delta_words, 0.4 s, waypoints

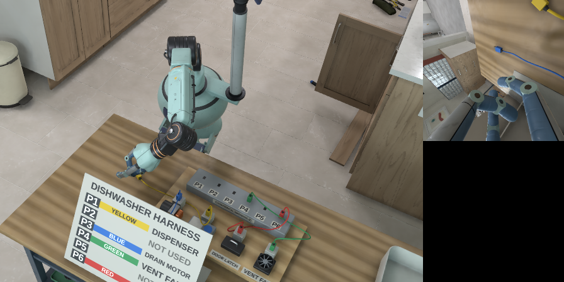R -188 1172 956, -73 68 -2, 45 46 -77, 26, tips 0 28 102, 15 8 146, -15 8 147. Base. Camera 1333, 6 72 69, 100 -9 0

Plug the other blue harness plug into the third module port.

R left 64 down 71 away 11 tipaway 29 ccw 9 tipright 6 open 1t500500499i501500500m499500500 B500500500
